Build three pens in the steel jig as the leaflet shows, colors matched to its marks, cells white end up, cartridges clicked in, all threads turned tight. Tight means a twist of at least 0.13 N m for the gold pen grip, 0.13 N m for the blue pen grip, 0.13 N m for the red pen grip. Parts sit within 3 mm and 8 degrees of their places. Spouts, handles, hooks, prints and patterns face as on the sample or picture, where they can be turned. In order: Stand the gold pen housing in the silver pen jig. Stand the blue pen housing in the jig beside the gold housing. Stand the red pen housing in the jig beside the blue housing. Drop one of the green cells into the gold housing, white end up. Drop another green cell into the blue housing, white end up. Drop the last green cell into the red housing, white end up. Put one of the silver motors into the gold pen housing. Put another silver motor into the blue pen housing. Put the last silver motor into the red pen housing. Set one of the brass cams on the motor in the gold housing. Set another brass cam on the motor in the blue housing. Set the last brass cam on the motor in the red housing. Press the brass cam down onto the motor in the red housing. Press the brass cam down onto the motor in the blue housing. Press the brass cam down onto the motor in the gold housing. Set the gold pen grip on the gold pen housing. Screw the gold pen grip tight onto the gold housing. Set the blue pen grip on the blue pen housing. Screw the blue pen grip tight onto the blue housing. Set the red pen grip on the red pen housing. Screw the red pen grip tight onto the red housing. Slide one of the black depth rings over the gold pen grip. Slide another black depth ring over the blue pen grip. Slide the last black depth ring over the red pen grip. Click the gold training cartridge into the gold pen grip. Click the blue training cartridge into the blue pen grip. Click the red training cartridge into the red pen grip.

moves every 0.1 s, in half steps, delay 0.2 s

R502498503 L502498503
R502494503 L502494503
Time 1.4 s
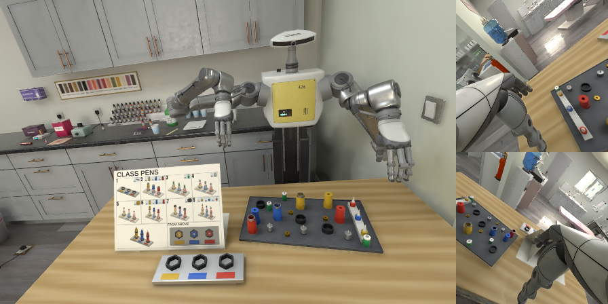C523 R490580467500600500487500401104t509490633i525612635m507613635r489613631e427557541 L611598409500600500513500599104t509510633i525388635m506387635r489387631e656612476

R501484502e502490496 L501484502e500486500
R501470502e502474496 L503472500e500472500
R502458503e502464496 L504458502e500460500
R502448503e502458493 L502448503e498454497
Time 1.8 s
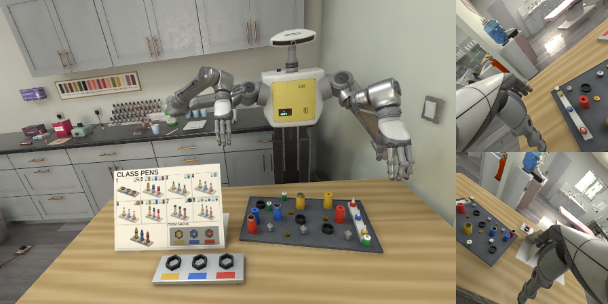C523 R490577467500600500486500401104t509490633i525612635m507613635r489613631e427554541 L611595409500600500514500599104t509510633i525388635m506387635r489387631e656609476

R504446502e502454493 L502446503e498450494
R504452502e502458493 L501452502e498454497
R502456503e501462494 L501456502e500456500
R501454502e502460496 L501454502e500454500
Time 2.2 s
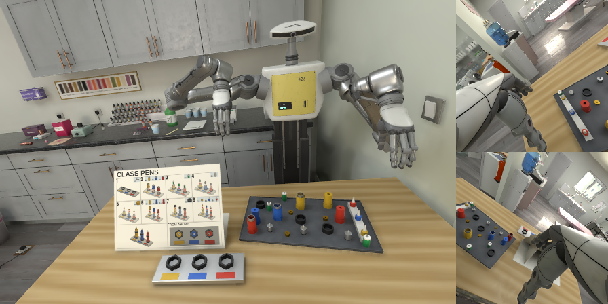C523 R490567467500600500486500401104t509490633i525612635m507613635r489613631e427544540 L611585409500600500514500599104t509510633i525388635m506387635r489387631e656600475

R502454503e502458496 L502456503e500456500
R502454503e502458496 L504456502e500458500
R502456503e501460494 L504456502e500458500
R503454500e501460494 L502456503e500456500
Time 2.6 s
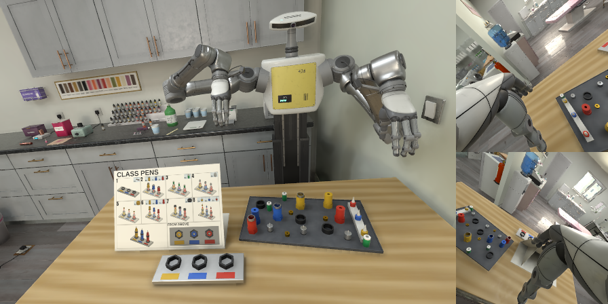C523 R490558467500600500486500401104t509490633i525612635m507613635r489613631e427535541 L611575409500600500513500599104t509510633i525388635m506387635r489387631e656590475

R504456502e501460494 L502456503e500456500
R502456503e502460496 L502456503e500456500
R502460503e500462497 L501460502e500460503
R502470503e502468499 L501472502e502466506
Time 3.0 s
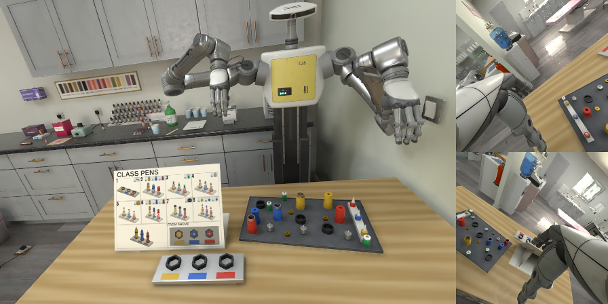C523 R490549467500600500487500401104t509490633i525612635m507613635r489613631e427526541 L611566409500600500513500599104t509510633i525388635m506387635r489387631e656581475

R502484503 L502486503
L504496502
hold
hold
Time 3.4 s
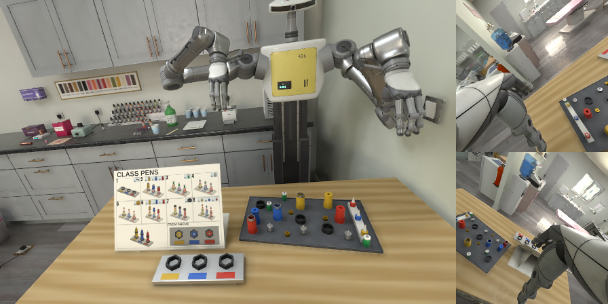C523 R490545468500600500487500401104t509490633i525612635m507613635r489613631e427521541 L611563409500600500513500599104t509510633i525388635m506387635r489387631e656577476

hold
R502498503
B501493505
B502480515
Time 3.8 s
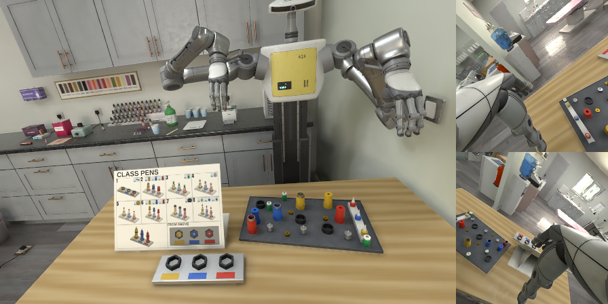C523 R490545467500600500487500401104t509490633i525612635m507613635r489613631e427521541 L611563409500600500513500599104t509510633i525388635m506387635r489387631e656577476

B503466526
B504458531
B504458530
B503467523
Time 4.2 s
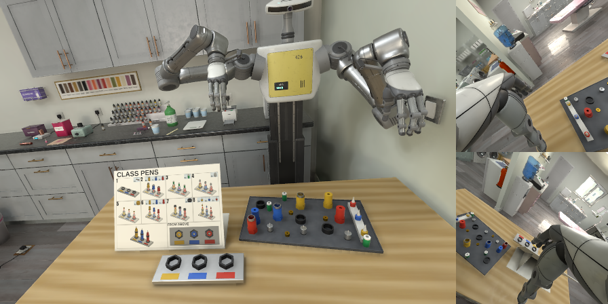C523 R487545462500600500493500400104t509490633i525612635m507613635r489613631e417521532 L611563412500600500507500600104t509510633i525388635m506387635r489387631e651577481

B501484512
B500494509
B499493517
B498486532
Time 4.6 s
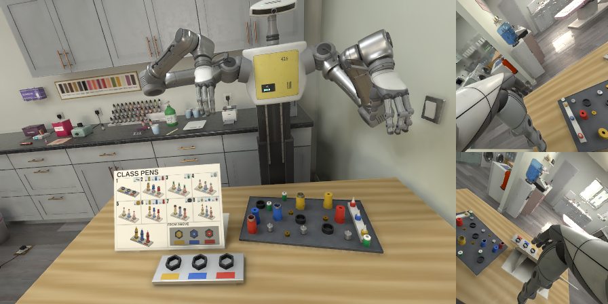C523 R481545458501600500498500400104t509490633i525612635m507613635r489613631e411522523 L608563414501600500502500600104t509510633i525388635m507387635r489387631e647577486

B498479546
B497473557
B497467566
B497465572
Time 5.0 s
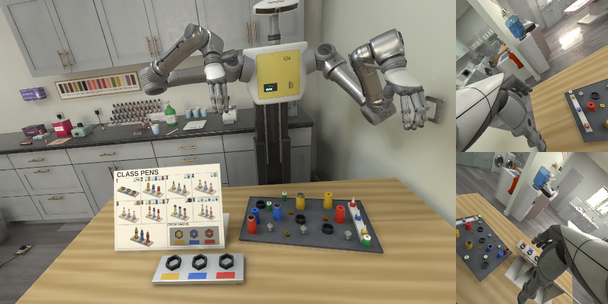C523 R491545451500600500510500401104t509490633i525612635m507613635r489613631e411521507 L622563423500600500490500599104t509510633i525388635m506387635r489387631e650577498

B498465576
B498466574
B498467571
B497471563
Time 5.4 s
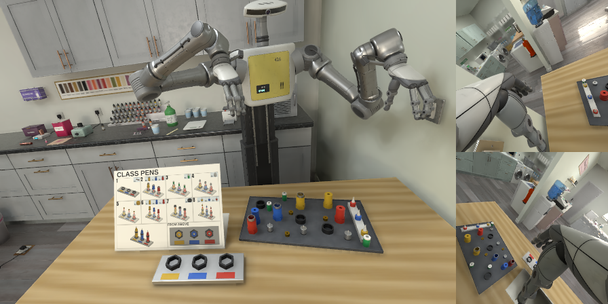C523 R505545439500600500531500405104t509490633i525612635m507613635r489613631e416522478 L640563440500600500469500595104t509510633i525388635m506387635r489387631e651577520

B498476552
B498481539
B499488526
B499495512
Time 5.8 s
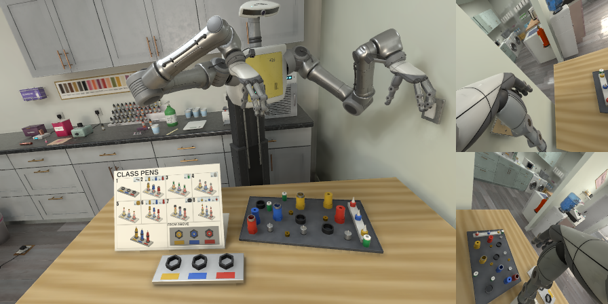C523 R517545434500600500546500411104t509490633i525612635m507613635r489613631e423521457 L650562455500600500454500589104t509510633i525388635m506387635r489387631e649577536

hold
R504496505
hold
hold
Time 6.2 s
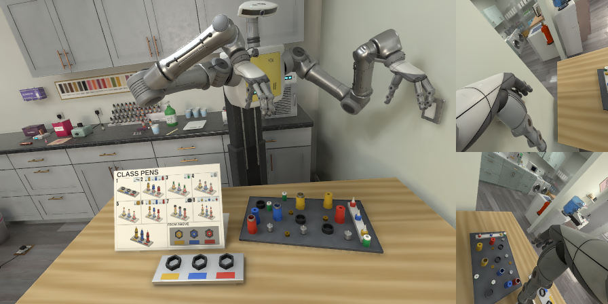C523 R520545433500600500548500412104t509490633i525612635m507613635r489613631e425521455 L652563458500600500452500588104t509510633i525388635m506387635r489387631e648577538

hold
hold
hold
hold
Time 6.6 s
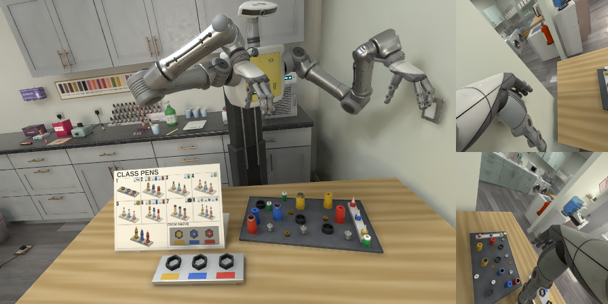C523 R519545433500600500548500412104t509490633i525612635m507613635r489613631e424521455 L651563458500600500452500588104t509510633i525388635m506387635r489387631e648577538

hold
Rr500499500
Rr499479500
Ri501500500r499445485
Rr500437458
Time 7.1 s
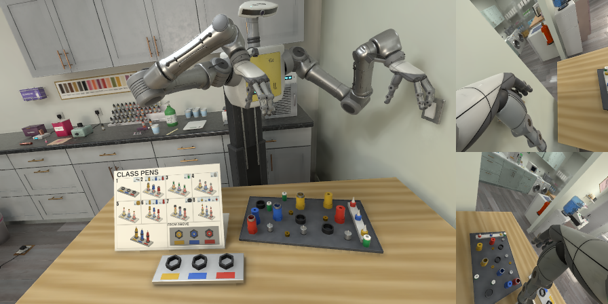C523 R519545433500600500548500412104t509490633i525612635m507613635r489612631e424521455 L651563458500600500452500588104t509510633i525388635m506387635r489387631e648577538

Rr501457444
Rr502485458
hold
Rr501500494
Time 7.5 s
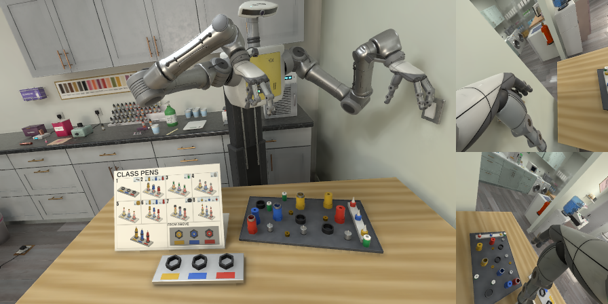C523 R519545433500600500548500412104t509490633i526612635m507613635r488543582e424521455 L651563458500600500452500588104t509510633i525388635m506387635r489387631e648577538

hold
R504502502502502499500
R513514500506506498500
R526528501510512497500e523512480
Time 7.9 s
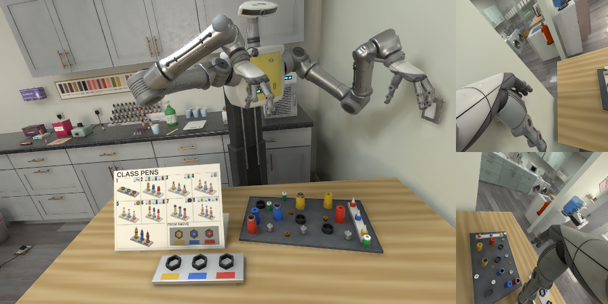C523 R519545433500600500548500412104t509490633i526612635m507613635r490543571e425522455 L651563458500600500452500588104t509510633i525388635m506387635r489387631e648577538

R540544500515518496500e539512473
R552560498516524495500e549516468
R563576500518528497500e564520462
R569586505519532498500e574522459
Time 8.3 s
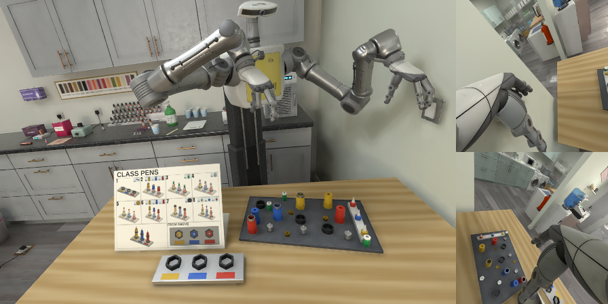C523 R526552433503600509538507408104t509490633i526612635m507613635r490543571e432524450 L651563458500600500452500588104t509510633i525388635m506387635r489387631e648577538

R572594508517536502500e583516457
R570600512512538506500e594506459
R564604514504536509500e598506463
R554602514497536510500e600502469
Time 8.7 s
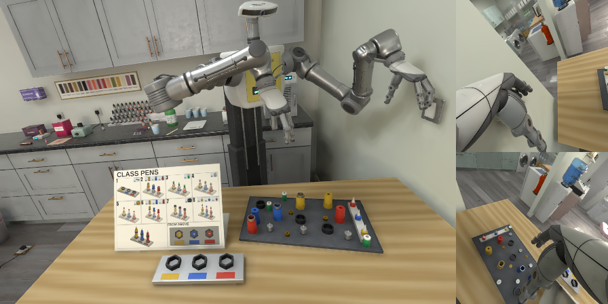C523 R540572433506598521515520403104t509490633i526612635m507613635r490543571e449527441 L651563457500600500452500588104t509510633i525388635m506387635r489387631e648577538

R541594511492534509500e600494477
R530586507486532511500e594488479
R518572501482528509500e590486487
R509560496480522507500e580484492
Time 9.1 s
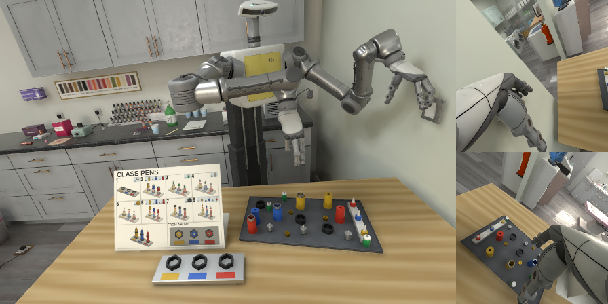C523 R551593435505598518488518402104t509490633i526612635m507613635r490543571e469526436 L652563458500600500452500588104t509510633i525388635m506387635r489387631e648577538

R503546490482518506500e564484494
R500530490484514505500e550488497
R498516494487508502500e534492499
R496508498
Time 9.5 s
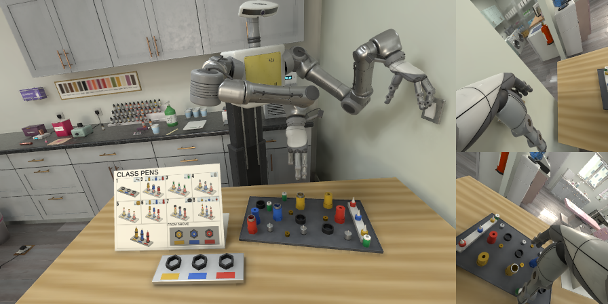C523 R553606433501600505472505404104t509490633i526612635m507613635r490543571e482523434 L652563458500600500452500588104t509510633i525388635m506387635r489387631e648577538

hold
R498498501
hold
hold
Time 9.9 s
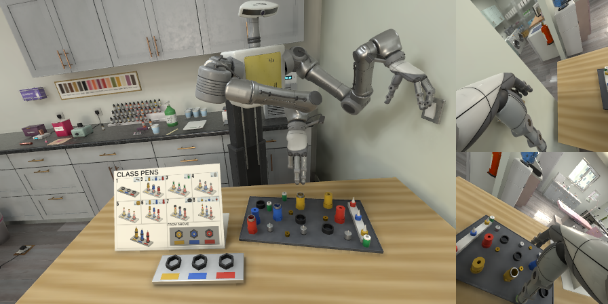C523 R553607432500600500470500405104t509490633i526612635m507613635r490543571e484522434 L652563458500600500452500588104t509510633i525388635m506387635r489387631e648577538

hold
hold
R498496504
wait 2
R500498503
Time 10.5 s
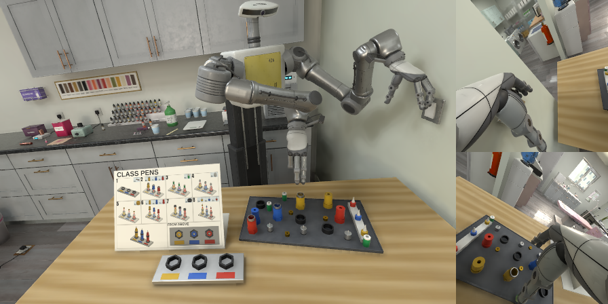C523 R553607432500600500470500405104t509490633i526612635m507613635r490543571e484522434 L652563458500600500452500588104t509510633i525388635m506387635r489387631e648577538

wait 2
L496496498
L489492483501500504500
L479486463500500510500e493476468
L465480441501500514500e491462452
L452470423503502518500e484448436
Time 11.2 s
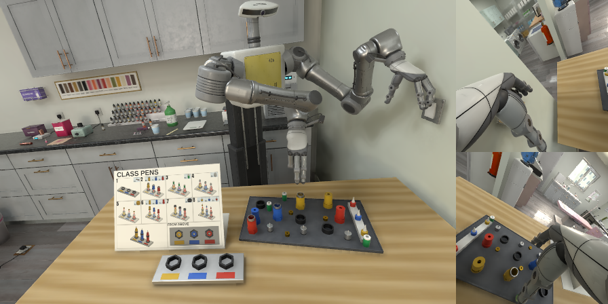C523 R553607432500600500470500405104t509490633i526612635m507613635r490543571e484522434 L650562455498600501452498588104t509510633i525388635m506387635r489387631e647575535

L438460409504502522500e475432421
L423448398505500526500e467416414
L407438395506498528500e458404411
L393428398509496528500e448392412
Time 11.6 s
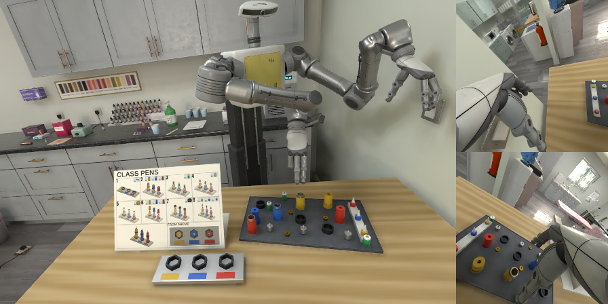C523 R553607432500600500470500405104t509490633i526612635m507613635r490543571e484522434 L639556438483599504454488588104t509510633i525388635m506387635r489387631e643561519

L380420405509494528500e439382416
L372414414511490527500e429372423
L369410426512488526500e418366432
L371408442512486526500e414372450
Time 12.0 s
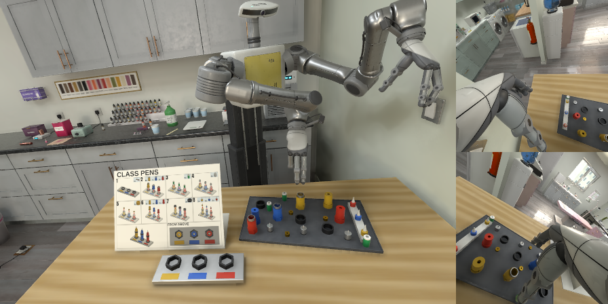C523 R553607432500600500470500405104t509490633i526612635m507613635r490543571e484522434 L616541417463592512456472585104t509510633i525388635m506387635r489387631e630536502

L372408457513484523500e408372462
L383414471512480519500e408380475
L392418484511480517500e412388487
L407428493509480516500e415402497
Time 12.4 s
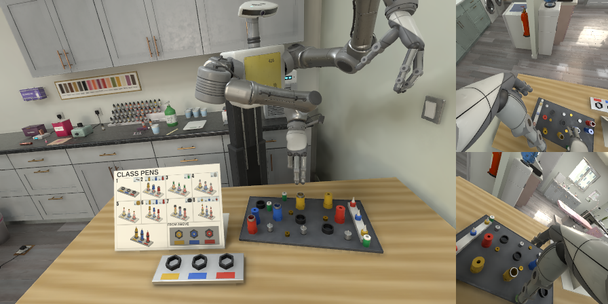C523 R552607432500600500470500405104t509490633i526612635m507613635r490543571e484522434 L588522405447583517454455576104t509510633i525388635m506387635r489387631e612510493

L422434499508480514500e421416505
L438448504506482511500e433436508
L455460507503486508500e443448508
L469472509502492506500
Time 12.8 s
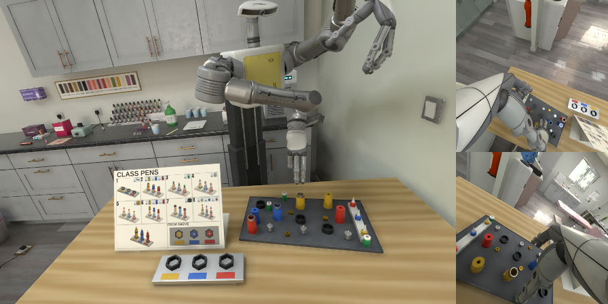C523 R552607432500600500470500405104t509490633i526612635m507613635r490543571e484522434 L569508402436575514449444565104t509510633i525388635m506387635r489387631e597493493

L484484509500496503500
L494494509498498501500
hold
hold
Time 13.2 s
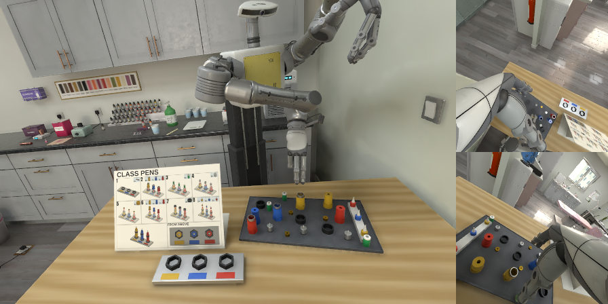C523 R552607432500600500470500405104t509490633i526612635m507613635r490543571e484522434 L562502402433573512447442562104t509510633i525388635m506387635r489387631e592488494

L503500510500500500500
R500502503t501504501i500497501m500498500
R500520503t501508501i500494501m500494500
R501542504t502510500i500491500m500491500
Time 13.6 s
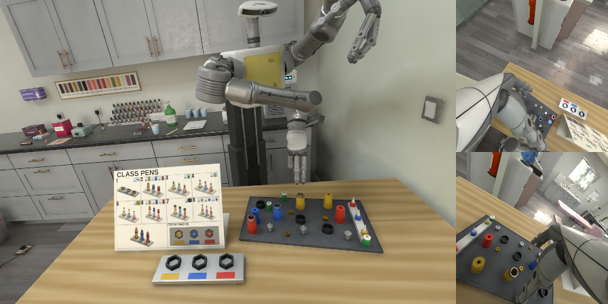C523 R552607432500600500470500405104t509490633i526612635m507613635r490543571e484522434 L563503402432573512447441561104t509510633i525388635m506387635r489387631e592488494

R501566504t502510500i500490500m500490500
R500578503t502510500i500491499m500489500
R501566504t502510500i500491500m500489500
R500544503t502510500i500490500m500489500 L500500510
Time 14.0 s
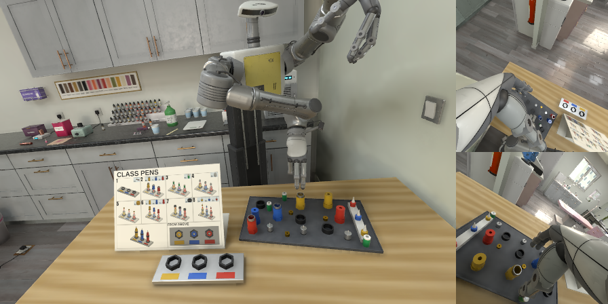C523 R552618432500600501470501405083t511502634i526600636m506602635r490543571e486530435 L563503402433573512447441562104t509510633i525388635m506387635r489387631e592489494

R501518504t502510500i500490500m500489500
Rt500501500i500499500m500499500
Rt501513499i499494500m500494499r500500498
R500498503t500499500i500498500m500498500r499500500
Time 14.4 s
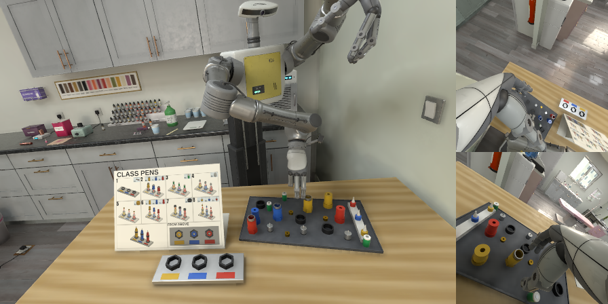C523 R552626432500600501470501405057t513515634i526588636m506588635r490543571e487534435 L563503402433573512447441562104t509510633i525388635m506387635r489387631e592489494

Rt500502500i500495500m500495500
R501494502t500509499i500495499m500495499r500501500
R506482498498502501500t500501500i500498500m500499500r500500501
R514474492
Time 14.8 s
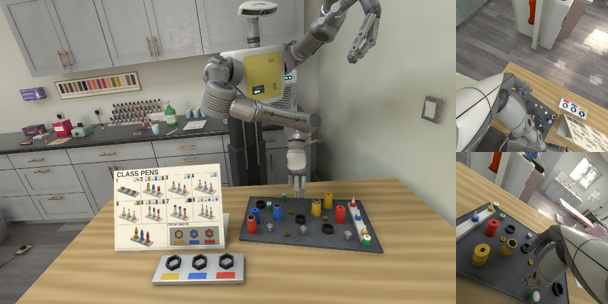C523 R552626432500600500470501405051t513517634i525585636m506585635r489543571e487534435 L563503402433573512447441562104t509510633i525388635m506387635r489387631e592489494

R530474477500506500500m500501501
R542484463500508500500
R547500459500508500500
R542514463498508501500
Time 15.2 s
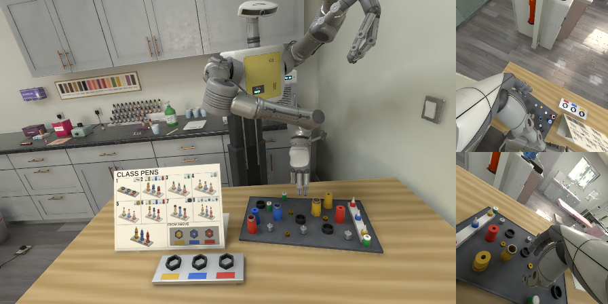C523 R556622428500600500467500406049t513519634i525584636m506584635r489543572e491532435 L563502402433573512447441562104t509510633i525388635m506387635r489387631e592489494

R527520477
R512520493
hold
R500502503
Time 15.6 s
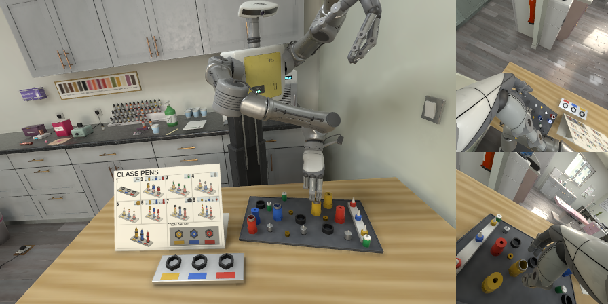C523 R564625421499600500463500407049t513518634i525584636m506583635r489543572e497535436 L563503401433573512447441561104t509510633i525388635m506387635r489387631e592489494

hold
hold
hold
hold
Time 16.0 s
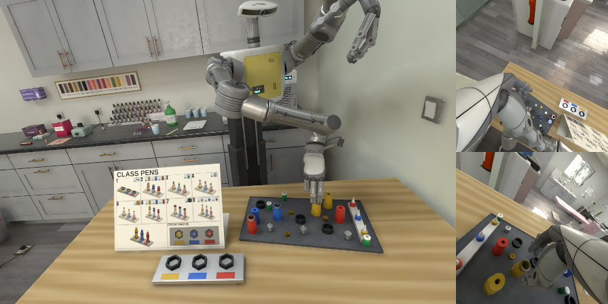C523 R564626421499600500463499407049t513518634i525584636m506583635r489543572e498535437 L562502402433573512447441562104t509510633i525388635m506387635r489387631e592489494

R501498504
R502498506
hold
R502498503
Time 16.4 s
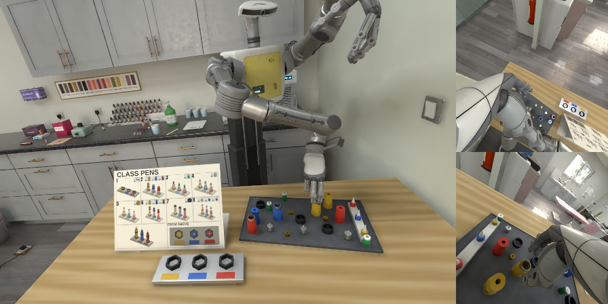C523 R564626421499600500463499407049t513518634i525584636m506583635r489543572e498536437 L563503402433573512447441562104t509510633i525388635m506387635r489387631e592489494

hold
Rt500501500i500499500m500499500
R500508503t501504500i500495500m500496500
R500524503t501505500i500495500m500495500
R500534503i500494500m500495500
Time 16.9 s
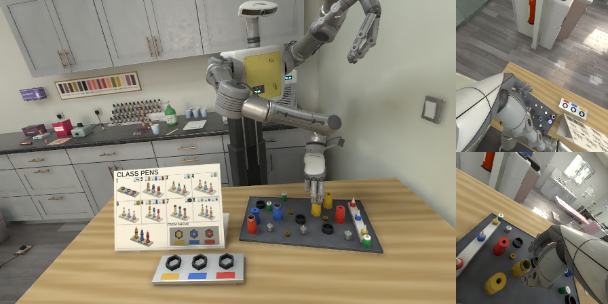C523 R564627421499600500463499407047t513519634i525582636m506582635r489543572e498536437 L563503402433573512447441562104t509510633i525388635m506387635r489387631e592489494

R500532503t501504500i500494500m500495500
R500522503i500494500m500495500
R501512504t501503500i500494500m500495500
R501504504t501503500i500494500m500495500
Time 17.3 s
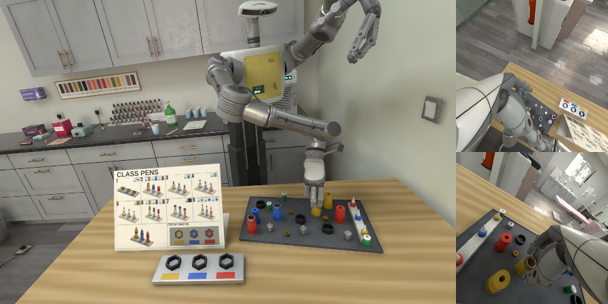C523 R564633421499600500463500407036t514524634i525575636m506576635r489543572e499540438 L563503402433573512447441562104t509510633i525388635m506387635r489387631e592489494

Rt501504500i500494500m500495500
Ri500494500m500495500
Rt501504501i500496500m500495500
Rt500501500i500498499m500499499
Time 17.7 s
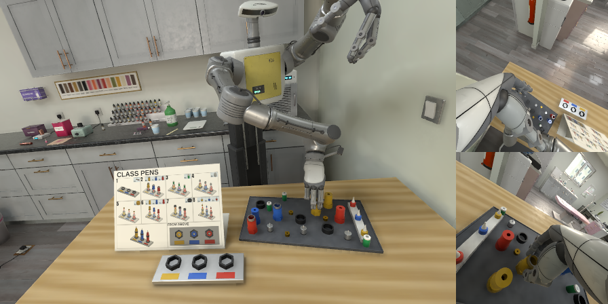C523 R564635421499600500463499407026t515527634i526568636m506570636r489543572e499541438 L563503402433573512447441562104t509510633i525388635m506387635r489387631e592489494

Rt501508498i499496498m500497498r500500498
Rt501515495i499493497m500494497r500500497
Rt502518495i499491497m500493497r500500497
Rt501517495r500500497
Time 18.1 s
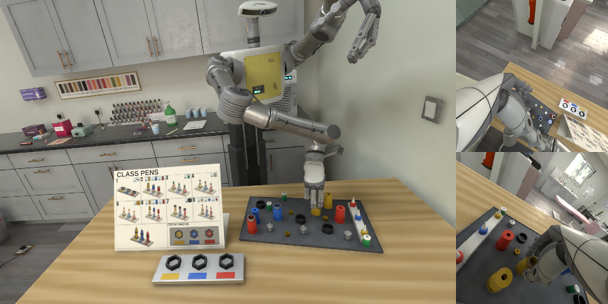C523 R564635421499600500463499407024t515528634i526567635m506568635r489543571e499541438 L563503402433573512447441562104t509510633i525388635m506387635r489387631e592489494

Rt501516496m500492497r500500497
R500488503t501516496r500500497
R498476501t501516496r500501497
R489464496500502500500t501516496r500501497
